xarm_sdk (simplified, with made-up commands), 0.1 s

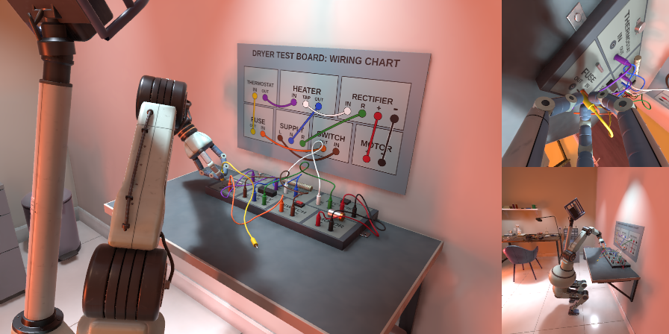R 475 274 71, 21 -64 -74, 24 -70 68, 9, tips 0 -12 145, 11 7 146, -10 6 146. Base. Camera -260 -480 505, 71 61 -36, 65 -76 1
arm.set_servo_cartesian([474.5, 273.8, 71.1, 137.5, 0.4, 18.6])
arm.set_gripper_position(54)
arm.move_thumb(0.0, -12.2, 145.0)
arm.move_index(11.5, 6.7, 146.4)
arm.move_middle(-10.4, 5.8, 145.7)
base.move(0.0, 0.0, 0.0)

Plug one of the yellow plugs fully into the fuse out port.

arm.set_servo_cartesian([473.1, 274.8, 67.8, 136.8, 0.7, 18.6])
arm.set_gripper_position(0)
arm.move_thumb(0.0, -9.2, 143.8)
arm.move_index(-1.5, 2.5, 140.3)
arm.move_middle(1.5, 3.6, 139.7)
